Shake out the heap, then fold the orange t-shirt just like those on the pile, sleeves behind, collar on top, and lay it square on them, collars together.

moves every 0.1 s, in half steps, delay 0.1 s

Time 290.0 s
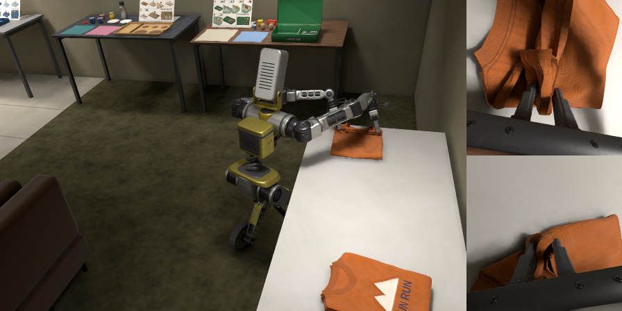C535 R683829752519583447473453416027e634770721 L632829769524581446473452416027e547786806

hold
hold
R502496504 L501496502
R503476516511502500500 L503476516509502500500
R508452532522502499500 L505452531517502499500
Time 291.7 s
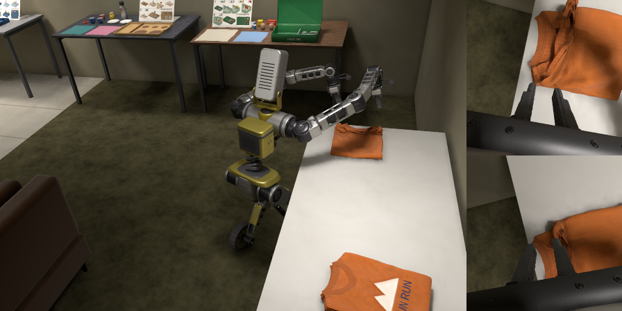C535 R684793764524597493469500405027e634752708 L632793782529595491470500405027e547757800

R493522479503500501500 L510522474499500492500
R485546456504500500500 L521546444495500485500
R482554445507500501500 L524558432496502482500e502524510
R480552450507500501500 L523554435495502480500e504518505
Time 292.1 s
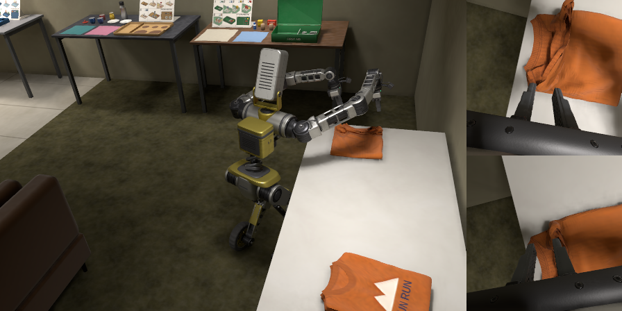C535 R682799758524597495469503405027e636756695 L635800774535593489469501405027e548761802

R480550450507500501500 L521554435495500480500e505524502
R481552449508500503500 L523554435495500480500e509528496
R481552447508500503500 L523554435495500480500
R480552452507498501500 L520554438496500482500
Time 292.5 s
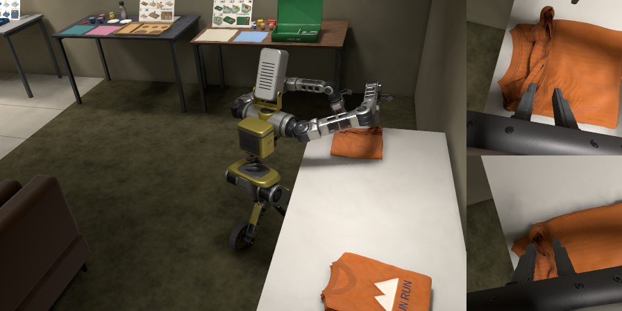C535 R678810748522597501469508405027e637762679 L640811760549586487469503405027e549766800

R485552467 L515554456497500488500
R493554484e498514481 L510556474
R495554494 L508556483
R497550497 L506552484
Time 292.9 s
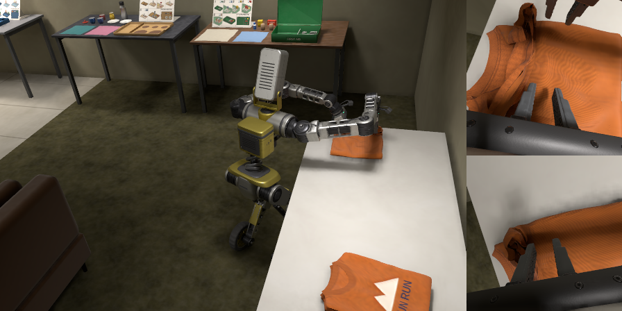C535 R675822741522597503470510405027e636766672 L643823751555582485470503405027e552773797

R501534506 L506534499
R506516517498500501500 L505516515
R507506525496500502500 L506506524
R508504527 L507506525
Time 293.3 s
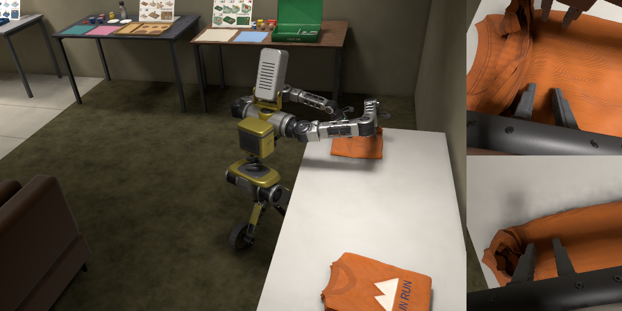C535 R676828743522598502470509405027e638767676 L644830752555582485470503405027e552776797

R510504531496500502500 L510502533
R511502534496500502500 L513500538498500501500
R511502539494500501500 L514500542e498504505
R511502539494500501500e503492556 L513500543498500501500e496504506
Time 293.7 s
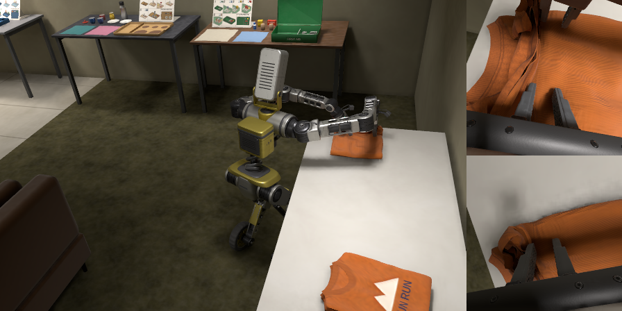C535 R678829750520598500469506405027e639766686 L646830759554583484470502405027e552778799

R511502539496500502500e502492554 L514498544e498508510
R511502539496500502500e500494553 L514500544498500501500e498510505
R510506537495500502500 L514504542498500501500e499510503
R510504537496500500500 L514500542
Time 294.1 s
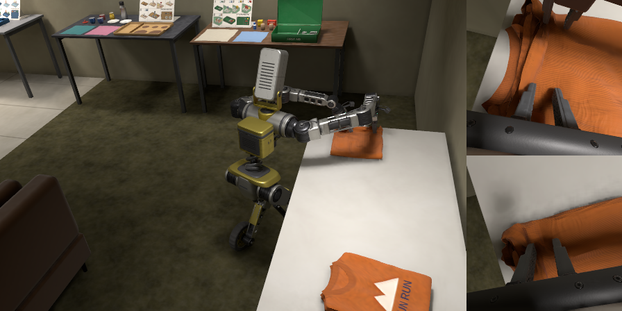C535 R680830759519598496469502405027e639765698 L649830769554583483469501405027e551780800

R510504537497500499500 L513500538
R509504535497500499500 L511504534
R509506533497500499500 L510504533
R509506533497500499500 L510504533
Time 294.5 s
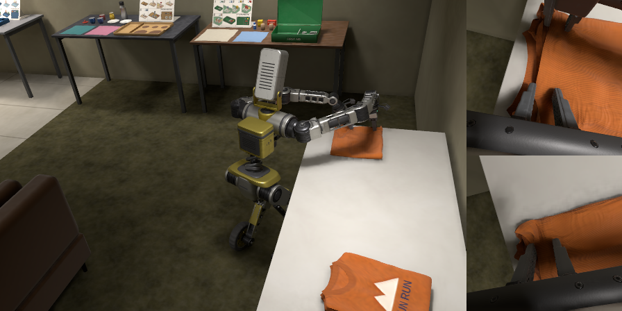C535 R682831767519598493469499405027e638767709 L652831777554583483470500405027e552782799

R509508533497500499500 L510504533
R508504532497500499500 L510500531498500501500
R505482526497500497500 L499480527500500504500
R503460521497500497500 L487460524500500509500
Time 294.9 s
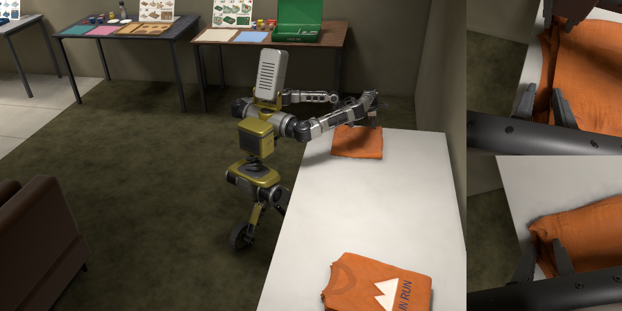C535 R684831774520598491469497405027e635769718 L654831784553583482469499405027e553782797

R500448515497500497500 L479448522500500511500
R499448513496500495500 L477448521499500512500
R495444504496500495500 L467446515500500515500
R489442494495500498500e492466497 L457444506499500518500
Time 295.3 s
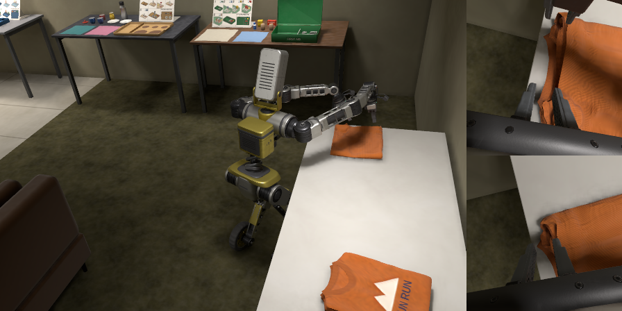C535 R684821777522597488469495405027e633765723 L649820788546587482470497405027e552775799

R488440488495500498500e493462494 L453444497500502520500
R486444489495500498500 L455448498500502520500
R492466493 L471466498
hold
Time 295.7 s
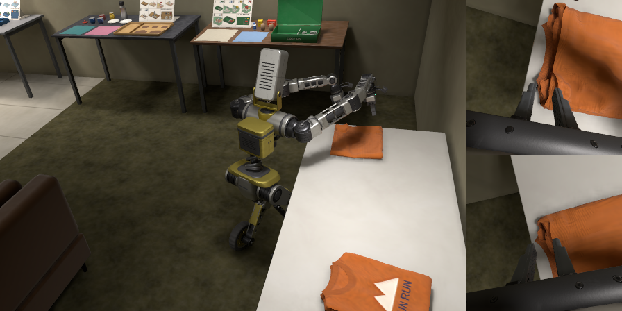C535 R681808775524596484469492405027e632758721 L640808788534592482469493405027e550768801

hold
hold
hold
hold
R499526498498500505532 L494528496498500510531
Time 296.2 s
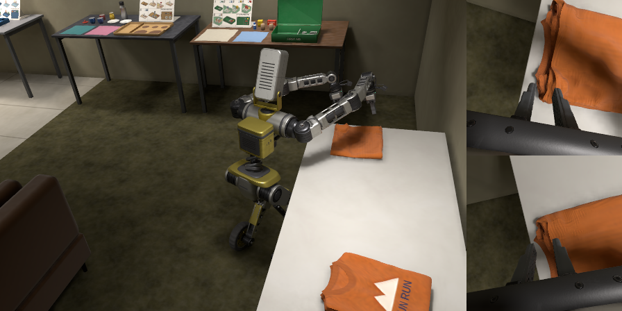C535 R681808775524596484469492405027e632758721 L639808788534592482469492405027e550768801

R500552496498500510500 L486554493497502519500
R502566495497500512500 L483566492498502521500
R501564493496502511500 L483562492499502518500
R498558496497500508500 L489558494499502513500
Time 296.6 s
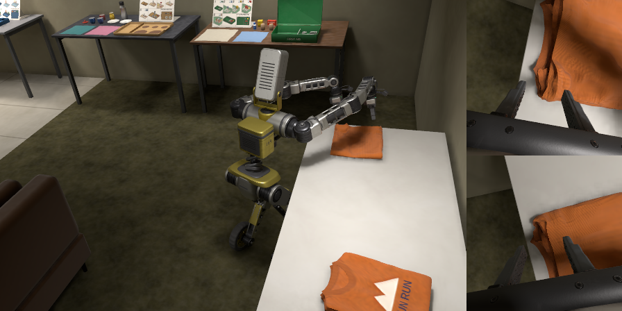C535 R681819774517597482469488406059e632766723 L636819787522596480470487406058e553774795

R500554500500500504500 L495554498
R500552500499500503500 L498552501499500503500
R500550500499500503500 L498548501
R502538499 L499536498
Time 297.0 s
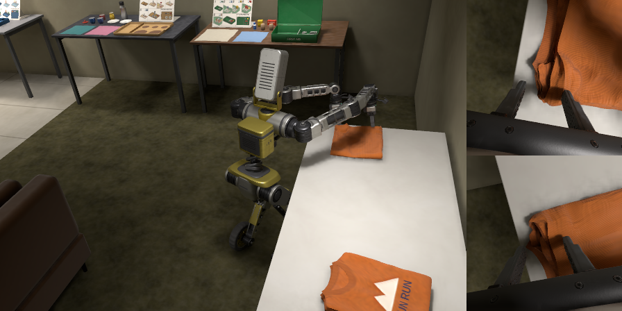C535 R681831773513597481470486406059e633772725 L635831787517596479470485406058e554780794

R499524498 L497524499
R499516498 L499518498501500502500
R499516498e501500502 L499516498
R501512497 L501510497
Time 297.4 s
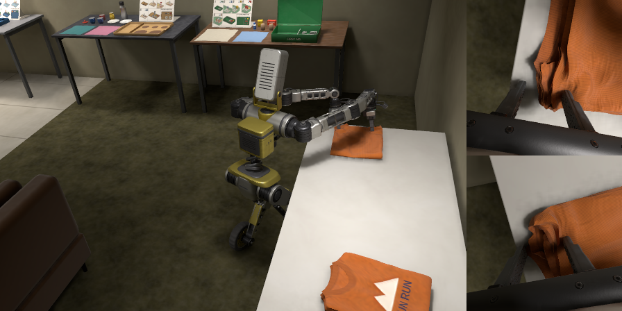C535 R681836773513597481470486406059e633773725 L635836786516596479470485406058e554782793

hold
R499506498498500501500
hold
hold
hold
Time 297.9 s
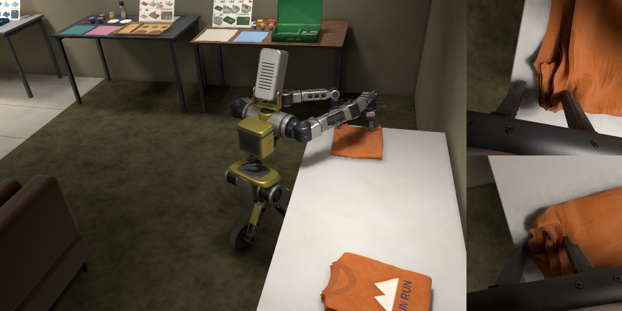C535 R681836773513597481470486406059e633773725 L635836786516597480470486406058e554782793

R501506497498500501460 L499506498498500501460
R499508494498500501490 L498508490498500501460
R498510490500500500490 L496510482498500501460
R497512488501500502490 L497510488500500500490
R498512490 L498514490500500500493
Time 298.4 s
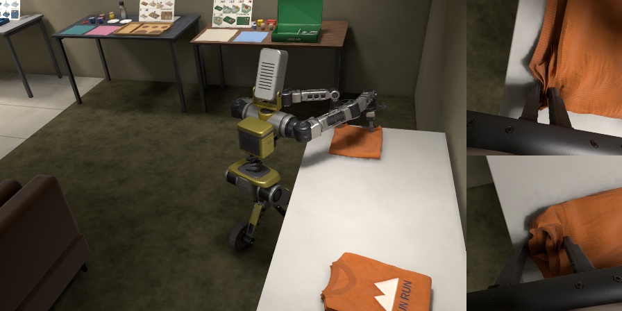C535 R681836772513597482469486406059e634773722 L634836784517596480470485406015e553783795

R499510494498500501490 L499514494500500500493
R501510497498500501490 L499514498
R501510497498500501490
R502510499498500501490
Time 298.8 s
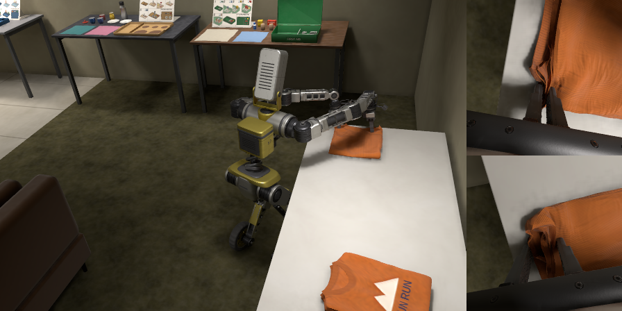C535 R680837771513597481469486406038e634773722 L634836783517596479470485406008e553783796

R502510499498500501490
R503512501500500500490
R503510501500500500490
R503512501500500500490
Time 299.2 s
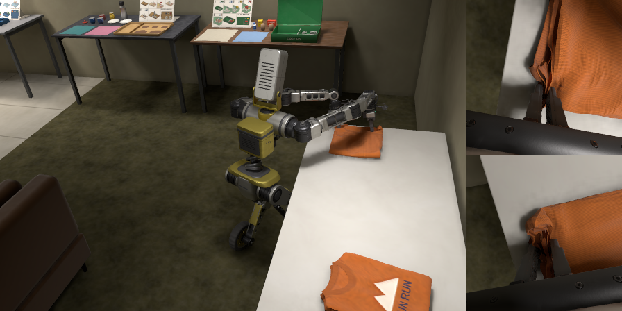C535 R680836771513597480469485406020e634773723 L634836783517596480470485406008e553783796

R501512502501500502490
R501512502503500501493
R501512502502500499494
hold
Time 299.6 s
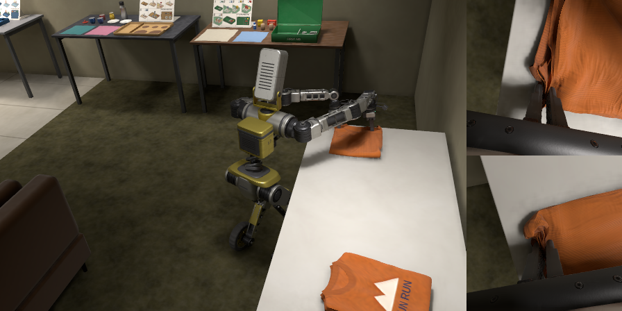C535 R680836771513597481469485406007e634773722 L634836783517596479470485406008e553783796

hold
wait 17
R501500497 L501502497
R500488496 L500492496
R500478496e505494491 L500482496e501482497
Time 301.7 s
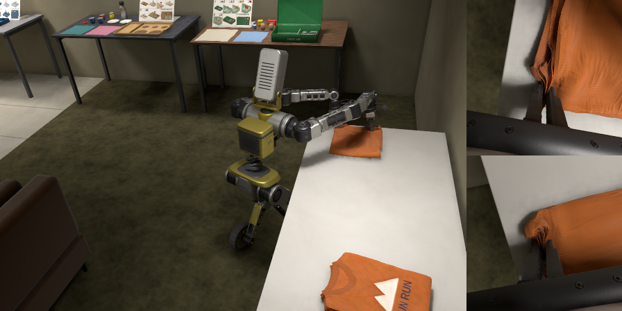C535 R680836771513597480469485406007e634772721 L634835783517596479470485406007e553782796

R498470496e502482495 L498472496
R499460492 L498460495
R497448488501498497500 L496448491502500499500
R496444486502498495500 L495442489
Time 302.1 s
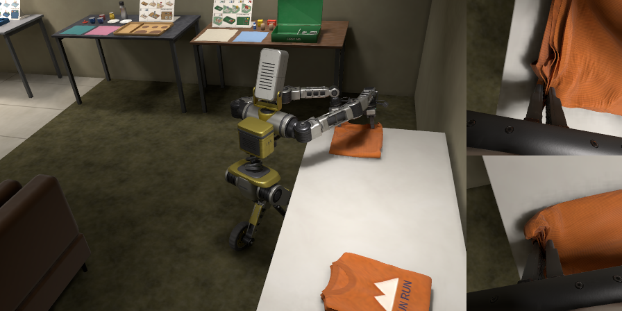C535 R680828769513597481469485406007e635767718 L634828782517596480470485406007e552777797

R496442486502500495500 L495442489501500497500
R496442486 L495444489501500497500
R497446488501500497500 L497446488501500497500
R499468492 L497468493
